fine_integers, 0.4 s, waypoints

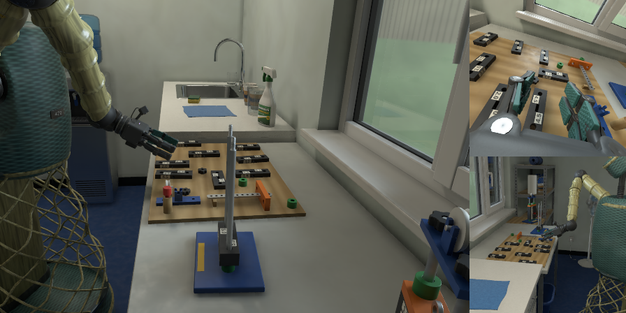R 600 16 114, 85 26 -45, 30 -95 1, 58. Base. Camera 1065 -971 494, -23 91 -35, 97 26 4
59987,1584,11381,-25218,-3956,-15571,5790,0,0,0

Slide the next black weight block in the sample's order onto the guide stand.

59519,1937,10211,-25053,-4147,-15440,5790,1,0,-1
